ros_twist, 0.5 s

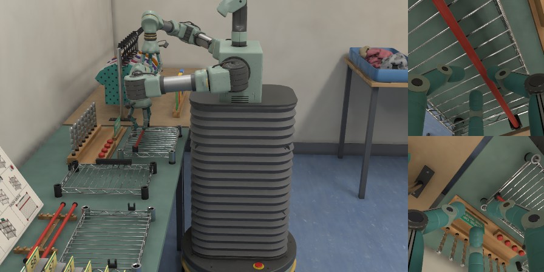R 438 -303 301, 2 -2 -100, -19 98 -2, 30, tips 0 -23 147, 20 12 147, -20 12 147. L 448 -40 112, 1 0 -100, 100 0 1, 30, tips 0 24 147, 20 -12 147, -19 -11 146. Base. Camera 82 2046 850, 4 -94 -35, -100 -4 0

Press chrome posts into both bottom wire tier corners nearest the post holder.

right_twist: {linear: {x: 0.144, y: 0.115, z: -0.055}, angular: {x: -0.09, y: -0.08, z: 0.71}}
right_gripper: {position: 0.030}
right_thumb: {thumb_x: 0.000, thumb_y: 0.000, thumb_z: 0.000}
right_index: {index_x: 0.000, index_y: 0.000, index_z: 0.000}
right_middle: {middle_x: 0.000, middle_y: 0.000, middle_z: 0.000}
left_twist: {linear: {x: 0.126, y: 0.079, z: 0.067}, angular: {x: -0.01, y: -0.12, z: -0.01}}
left_gripper: {position: 0.030}
left_thumb: {thumb_x: 0.000, thumb_y: 0.000, thumb_z: 0.000}
left_index: {index_x: 0.000, index_y: 0.000, index_z: 0.000}
left_middle: {middle_x: 0.000, middle_y: 0.000, middle_z: 0.000}
cmd_vel: {linear: {x: 0.000, y: 0.000}, angular: {z: 0.000}}
